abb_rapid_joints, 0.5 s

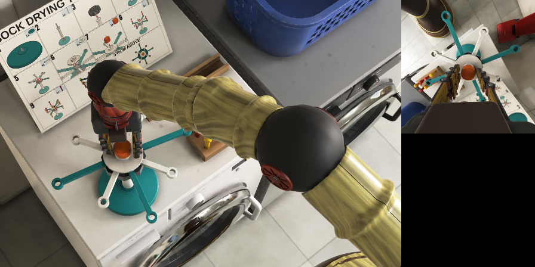R joints 0 16 45 68 0 50 -134, 658 1 264, 0 -1 -100, 72 70 -1, 44. Torso joints 411. Base. Camera 253 343 1496, 22 -35 -91, -78 -62 5
MoveAbsJ [-0.1,16.2,45.1,68.4,-0.3,50.2,-134.0], vmax, fine, tool0;
g_MoveTo 44.2;
Set_torso [411.2];
Set_base [0.0,0.0,0.0];

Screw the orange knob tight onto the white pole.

MoveAbsJ [-0.1,15.3,46.8,67.3,-0.5,50.4,-166.7], vmax, fine, tool0;
g_MoveTo 30.2;
Set_base [0.2,0.0,0.0];
